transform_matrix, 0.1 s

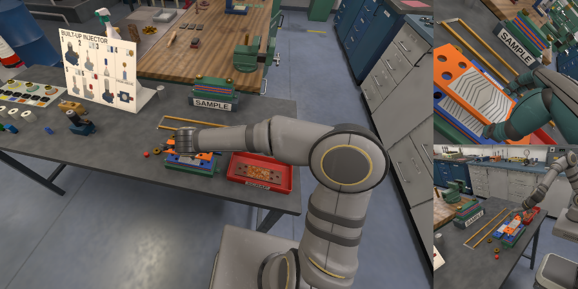R 375 337 112, 0 9 -100, 100 0 0, 51, tips 13 8 105, 17 71 106, 3 72 105. Base. Head 13 52. Camera 13 177 647, 60 14 -79, 23 -97 0
matrix: -0.004 1.000 -0.002 0.375 0.996 0.004 0.089 0.337 0.089 -0.002 -0.996 0.112; gripper: 0.051; thumb: 0.013 0.008 0.105; index: 0.017 0.071 0.106; middle: 0.003 0.072 0.105
base: 0.000 0.000 0.000
head: 0.230 0.910

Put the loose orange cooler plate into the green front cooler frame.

matrix: -0.007 1.000 -0.002 0.375 0.996 0.008 0.090 0.337 0.090 -0.002 -0.996 0.106; gripper: 0.036; thumb: 0.015 0.039 0.098; index: 0.017 0.051 0.103; middle: 0.003 0.059 0.103
head: 0.233 0.911
